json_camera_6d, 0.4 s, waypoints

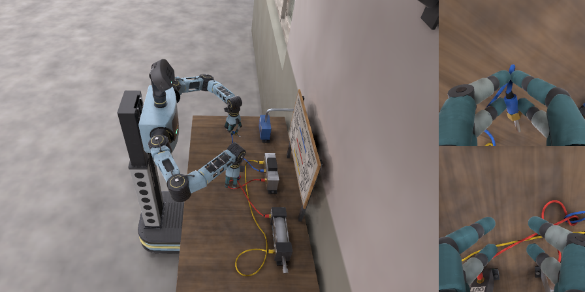R 56 178 1639, -9 69 72, 8 -72 69, 36, tips 19 -26 131, 19 26 131, -19 26 131, -19 -26 131. L 82 -95 2029, -2 69 72, 83 -39 39, 0, tips 19 6 132, 19 -9 132, -19 -13 130, -19 14 130. Base. Camera 2342, 1 -69 -72
{"right": {"position": [0.056, 0.178, 1.639], "rotation": [-0.993, -0.120, -0.013, 0.077, -0.717, 0.692], "gripper": 0.036, "thumb": [0.019, -0.026, 0.131], "index": [0.019, 0.026, 0.131], "middle": [-0.019, 0.026, 0.131], "ring": [-0.019, -0.026, 0.131]}, "left": {"position": [0.082, -0.095, 2.029], "rotation": [-0.551, -0.611, 0.569, 0.834, -0.385, 0.394], "gripper": 0.000, "thumb": [0.019, 0.006, 0.132], "index": [0.019, -0.009, 0.132], "middle": [-0.019, -0.013, 0.130], "ring": [-0.019, 0.014, 0.130]}, "base": [0.000, 0.000, 0.000]}

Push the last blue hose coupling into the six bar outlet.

{"right": {"position": [0.055, 0.178, 1.639], "rotation": [-0.993, -0.114, -0.008, 0.076, -0.712, 0.698], "gripper": 0.036, "thumb": [0.019, -0.027, 0.131], "index": [0.019, 0.026, 0.131], "middle": [-0.019, 0.026, 0.131], "ring": [-0.019, -0.026, 0.131]}, "left": {"position": [0.133, -0.120, 2.059], "rotation": [-0.951, -0.231, 0.207, 0.310, -0.680, 0.664], "gripper": 0.001, "thumb": [0.019, -0.013, 0.121], "index": [0.019, 0.019, 0.116], "middle": [-0.019, 0.011, 0.118], "ring": [-0.019, -0.010, 0.118]}, "base": [0.000, -0.001, 0.000]}
